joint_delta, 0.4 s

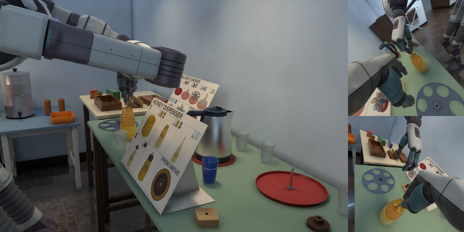R joints 96 -4 -93 104 42 -70 61, 462 403 211, 2 5 -100, 59 80 5, 0, tips 22 46 153, 25 69 155, 9 56 80. L joints 26 102 -30 97 142 -61 -94, 490 595 230, 1 0 -100, -25 97 0, 74, tips 21 -11 153, 30 -105 155, 5 -106 155. Torso joints 497. Base. Camera 274 -1059 534, 27 92 -27, 96 -28 2

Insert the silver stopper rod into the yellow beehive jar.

R470501512496481489481501t502505499i501495498m500500500 L500499500500500500500501t500500500i500500500m500500500 B500500500
